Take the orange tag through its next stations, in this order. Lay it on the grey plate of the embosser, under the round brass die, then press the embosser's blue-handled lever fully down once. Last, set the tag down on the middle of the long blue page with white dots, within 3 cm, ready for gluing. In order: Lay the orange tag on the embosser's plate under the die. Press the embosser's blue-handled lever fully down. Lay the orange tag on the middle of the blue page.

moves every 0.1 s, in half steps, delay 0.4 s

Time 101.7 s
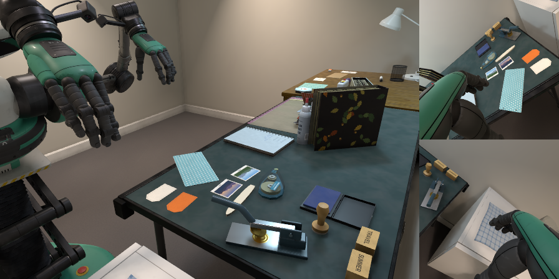C524 R451539352500600500580500440096t515488623i521606624m504606625r487607622l472604602e363523325 L451543468500600500420500559096t515512623i521394624m504394625r487393622l472396602e402554535

hold
Lm500502500
Li498500500m500519499r500511501l500502501
Li496500500m500544485r500542494l502524507
Li495500500m501554462r502563467l506554496
Lm502539457r503548448l507560467
Li498500500m501515471l504536455
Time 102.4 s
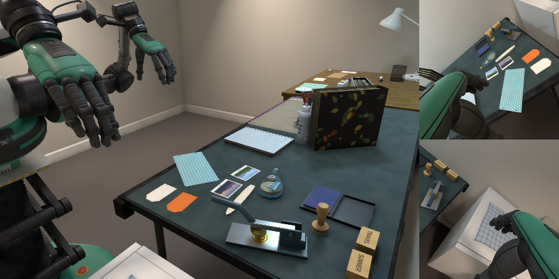C524 R451539352500600500580500440096t515488623i521606624m504606625r487607622l472604602e363523325 L451543468500600500420500559096t515512623i521394624m504394625r487393622l472396602e402554535

Ll501509467
Lm501501494l500499488
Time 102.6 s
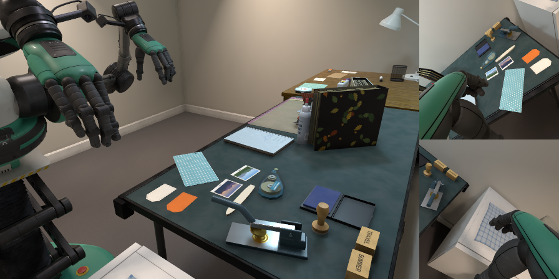C524 R451539352500600500580500440096t515488623i521606624m504606625r487607622l472604602e363523325 L451543468500600500420500559085t515512623i518395624m504430616r487426619l473413608e402554535

Lm501500496r500500495l501499495
Ll501499497
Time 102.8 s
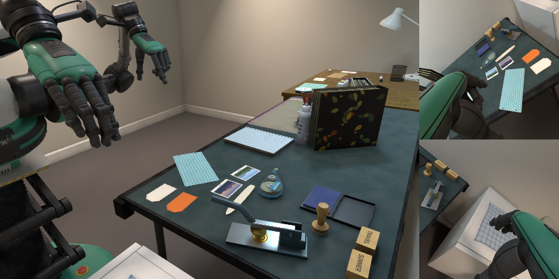C524 R451539352500600500580500440096t515488623i521606624m504606625r487607622l472604602e363523325 L451543468500600500420500559073t515512623i516396624m505453590r489458588l477453595e402554535

Lm500500499r500500498
L504502498498500500500r500500499l500500499
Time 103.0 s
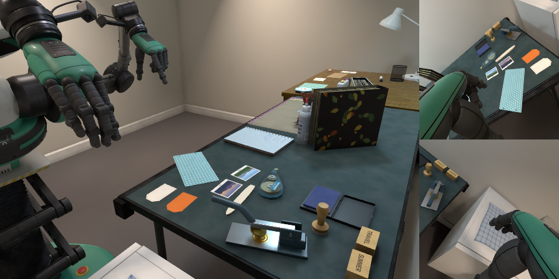C524 R451539352500600500580500440096t515488623i521606624m504606625r487607622l472604602e363523325 L451543468500600500420500559072t515512623i515395624m506456578r490460570l478462564e402554535

L508504497494498502500e506510498
L510506495492498505500e510512495
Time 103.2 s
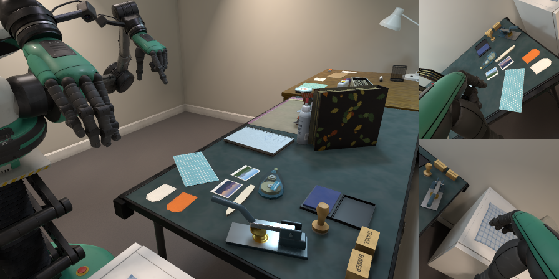C524 R451539352500600500580500440096t515488623i521606624m504606625r487607622l472604602e363523325 L451543468500600500420500559072t515512623i515394624m506456575r490460568l479461561e402554535

L514508495492498505500e508514497
L516510493490498505500e510516497
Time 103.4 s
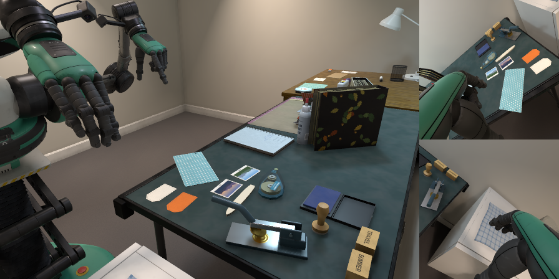C524 R451539352500600500580500440096t515488623i521606624m504606625r487607622l472604602e363523325 L451543468500600500420500559072t515512623i515394624m506456575r490460567l479461560e402554535

Re502502498 L517510489488498505500e512522493
L519514487488498505500e513522491
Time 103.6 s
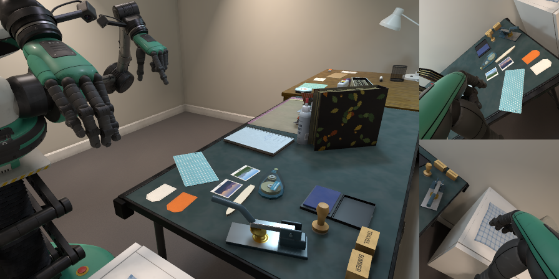C524 R451539352500600500580500440096t515488623i521606624m504606625r487607622l472604602e363522325 L452543467499600497419501559072t515512623i515394624m506456575r490460566l479461560e403556534

L523514484486496505500e513524491
L523518480486496507500e517526489
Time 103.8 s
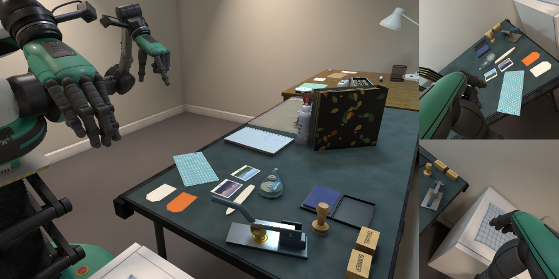C524 R451539352500600500580500440096t515488623i521606624m504606625r487607622l472604602e363523325 L453544467498600495419501559072t515512623i515394624m506456575r490460566l479461560e404556534

L524518476487498509500e525526484
L528518472487498509500e525526484
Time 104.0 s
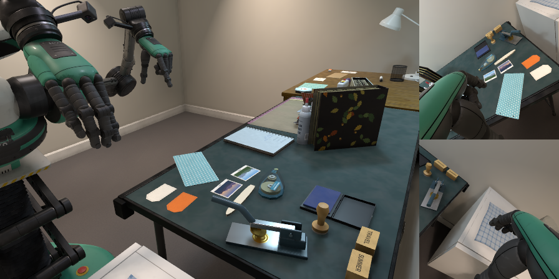C524 R451540352500600501580500440096t515488623i521606624m504606625r487607622l472604602e363523325 L455545466496600491418502558072t515512623i515394624m506456575r490460566l479461560e405559534

L528518466484498507500e525526482
L527520462484500507500e525526480
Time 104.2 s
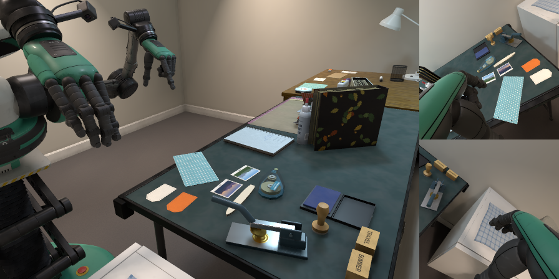C524 R451539352501600500580500440096t515488623i521606624m504606625r487607622l472604602e363523325 L458547463494599485417503556072t515512623i515394624m506456575r490460566l479461560e407562532

L527520458487500509500e528524478
L527520454489500509500e532518476
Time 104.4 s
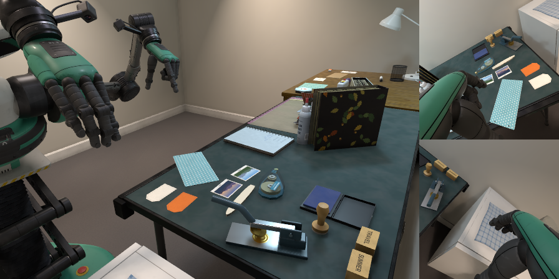C524 R451539352500600500580500440096t515488623i521606624m504606625r487607622l472604602e363523325 L460549460490598480417503556072t515512623i515394624m506456575r490460566l479461560e410565530

L524522450489500509500e530520476
L524520446490500507500e532518474
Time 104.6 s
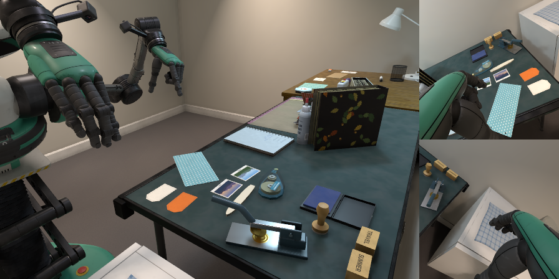C524 R451539352500600500580500440096t515488623i521606624m504606625r487607622l472604602e363523325 L463551458488596476417504555072t515512623i515394624m506456575r490460566l479461560e412566529

L522516444492500507500e534514471
R498498500 L520516440492502507500e534510471
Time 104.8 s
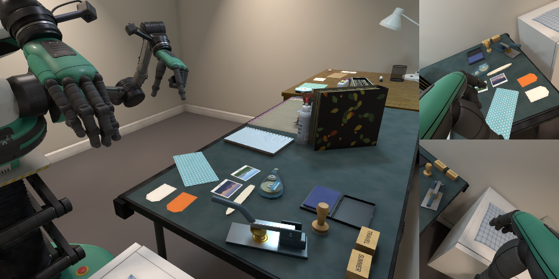C524 R451539352501600500580500440096t515488623i521606624m504606625r487607622l472604602e363523325 L466553453485595472417504555072t515512623i515394624m506456575r490460566l479461560e415568527

L518516439494502504500e532508472
L518518439496502504500e532506472
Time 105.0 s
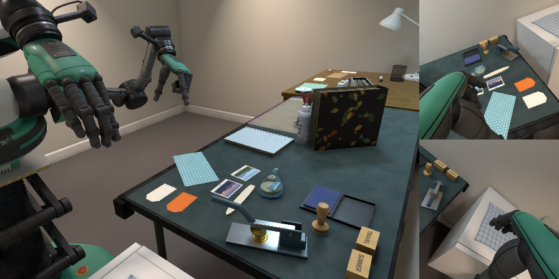C524 R451539352500600500580500440096t515488623i521606624m504606625r487607622l472604602e363523325 L469555446481593467417503555072t515512623i515394624m506456575r490460566l479461560e420571523

L516516441e532502470
L514516443498500502500e530500472
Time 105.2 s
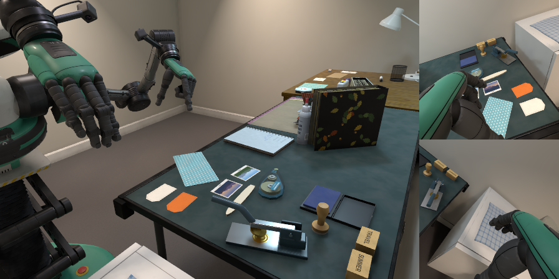C524 R451539352500600500580500440096t515488623i521606624m504606625r487607622l472604602e363523325 L472557441479591465417502555072t515512623i515394624m506456575r490460566l479461560e424571520

L512514445e528496472
L510514447500500500500e526494474
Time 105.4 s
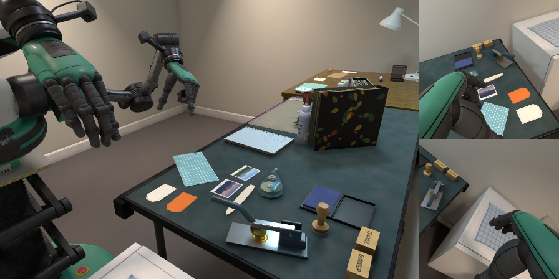C524 R451539352500600500580500440096t515488623i521606624m504606625r487607622l472604602e363523325 L474559434477590464417501556072t515512623i515394624m506456575r490460566l479461560e428571517

L510512449502500500500e526490474
L509514453504498500500e524488476
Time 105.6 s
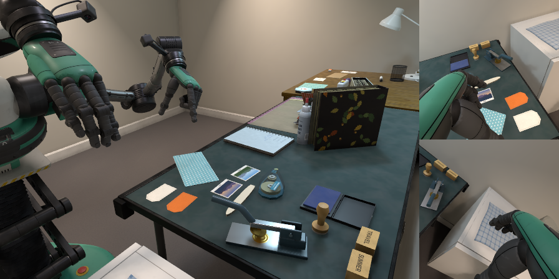C524 R451539352500600500580500440096t515488623i521606624m504606625r487607622l472604602e363523325 L475561428475590464417500556072t515512623i515394624m506456575r490460566l479461560e431571514

L509514459504498498500e521486480
L509512463504498496500e517486483
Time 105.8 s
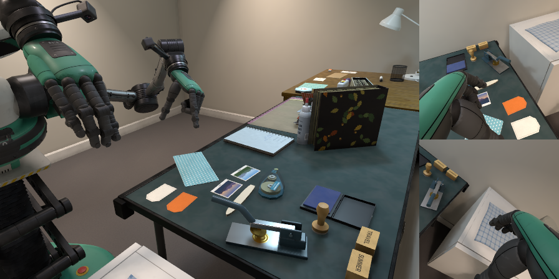C524 R451539352500600500580500440096t515488623i521606624m504606625r487607622l472604602e363523325 L477562422475590464417500556072t515512623i515394624m506456575r490460566l479461560e434570512

L510512467504498496500e515484485
L508510473504498498500e513482487
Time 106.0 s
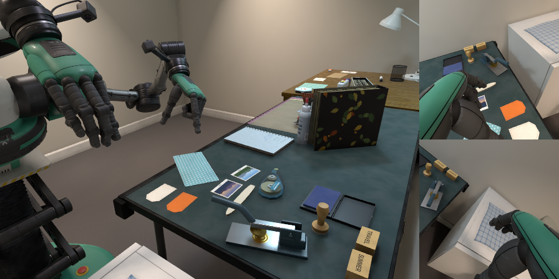C524 R451539352500600500580500440096t515488623i521606624m504606625r487607622l472604602e363523325 L478564417475590465417499556072t515512623i515394624m506456575r490460566l479461560e437569509

L508512477504498498500e511484491
L511510481504496496500e509484491
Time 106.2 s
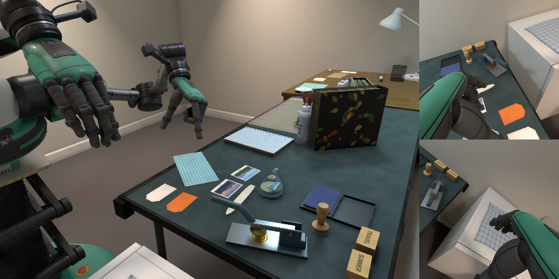C524 R451539352500600500580500440096t515488623i521606624m504606625r487607622l472604602e363523325 L479566414476591467417498556072t515512623i515394624m506456575r490460566l479461560e439567507

L509508485504496496500e508486493
L507504487504498498500e508486495
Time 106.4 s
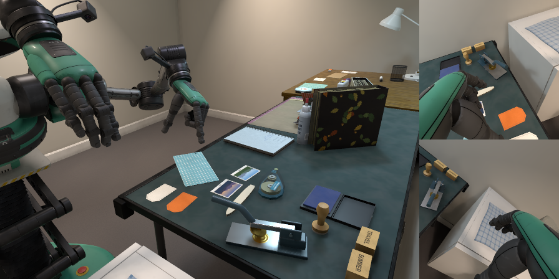C524 R451539352501600500580500440096t515488623i521606624m504606625r487607622l472604602e363523325 L480566411477592467417498555072t515512623i515394624m506456575r490460566l479461560e439566506

L505506490502498498500e506490496
L505504492502498498500e504492498
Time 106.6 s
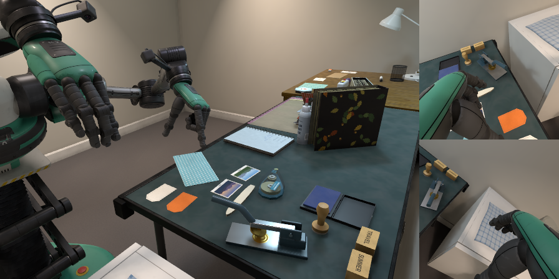C524 R451539352500600500580500440096t515488623i521606624m504606625r487607622l472604602e363523325 L482568408478592469416498554072t515512623i515394624m506456575r490460566l479461560e441564504

L504502496e502492498
hold
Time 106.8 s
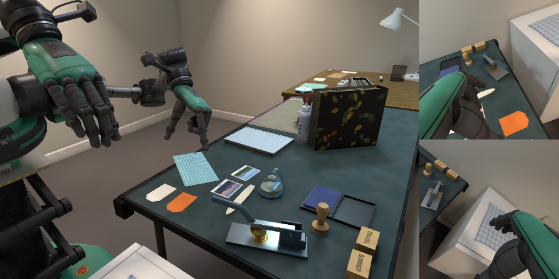C524 R451539352500600500580500440096t515488623i521606624m504606625r487607622l472604602e363523325 L483569407479593470415498553072t515512623i515394624m506456575r490460566l479461560e442562504

L500500500500500498500
hold
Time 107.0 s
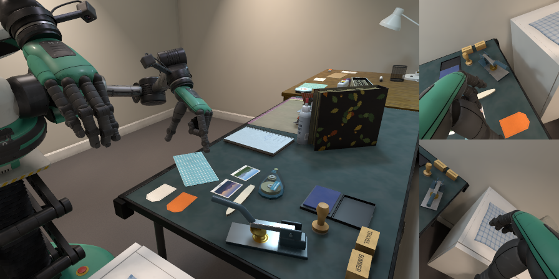C524 R451539352500600500580500440096t515488623i521606624m504606625r487607622l472604602e363523325 L483570406480594471415498553072t515512623i515394624m506456575r490460566l479461560e443562503

hold
L500502500
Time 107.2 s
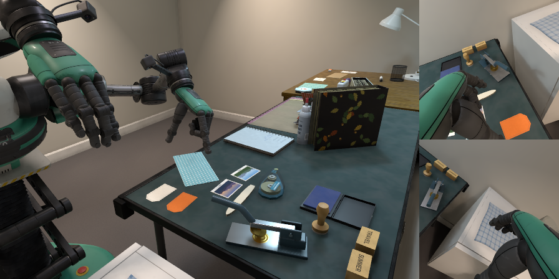C524 R451539352500600500580500440096t515488623i521606624m504606625r487607622l472604602e363523325 L484570405480594471415498552072t515512623i515394624m506456575r490460566l479461560e443561503

L498516500t500494502i500505502
L498530500t500489502i500511502
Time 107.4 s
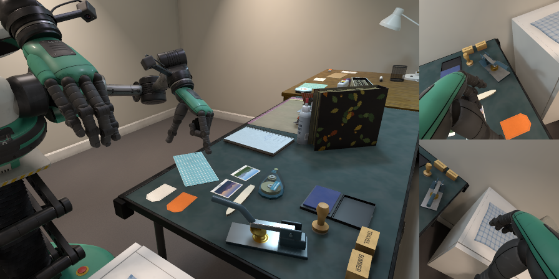C524 R451539352500600500580500440096t515488623i521606624m504606625r487607622l472604602e363523325 L484570405481594471415498552072t515512623i515394624m506456575r490460566l479461560e443561503

L500540500t500489501i500511501
L500544500t500490499i500512496
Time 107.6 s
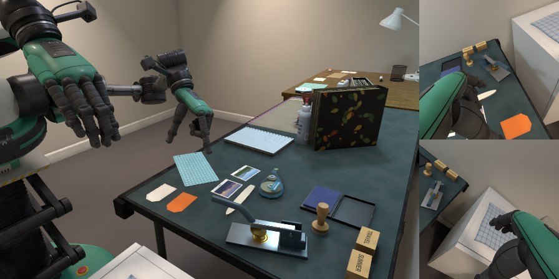C524 R451539352500600500580500440096t515488623i521606624m504606625r487607622l472604602e363523325 L484570405481594471415499552072t515512623i515394624m506456575r490460566l479461560e443561503

L498546502t500492495i500510491
L498546502t499490490i500512484
